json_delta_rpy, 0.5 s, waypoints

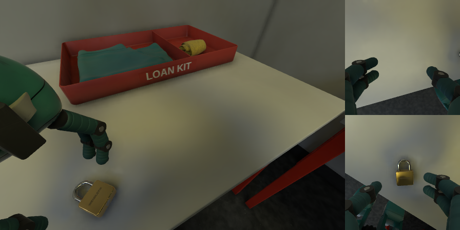R 296 3 871, 0 0 -100, 49 -87 0, 67, tips 0 -43 146, 12 42 146, -12 42 147. L 425 219 987, 15 -10 -98, -52 -85 1, 78, tips 0 48 146, 12 -47 147, -12 -47 147. Base. Head -40 45. Camera 170 -52 1046, 54 -46 -71, -64 -77 0

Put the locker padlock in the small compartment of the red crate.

{"right": {"position": {"x": -3.3, "y": -6.2, "z": -20.7}, "grip": 0.48, "thumb": {"thumb_x": 0.0, "thumb_y": 4.0, "thumb_z": 0.0}, "index": {"index_x": 0.0, "index_y": -3.0, "index_z": 0.0}, "middle": {"middle_x": 0.0, "middle_y": -3.0, "middle_z": 0.0}}, "left": {"position": {"x": 0.0, "y": 0.0, "z": -0.2}, "thumb": {"thumb_x": 0.0, "thumb_y": -0.5, "thumb_z": 0.0}, "index": {"index_x": 0.0, "index_y": 0.2, "index_z": 0.0}, "middle": {"middle_x": 0.0, "middle_y": 0.1, "middle_z": 0.0}}, "base": {"forward": -0.2, "left": -0.1, "turn_left": 0.0}}
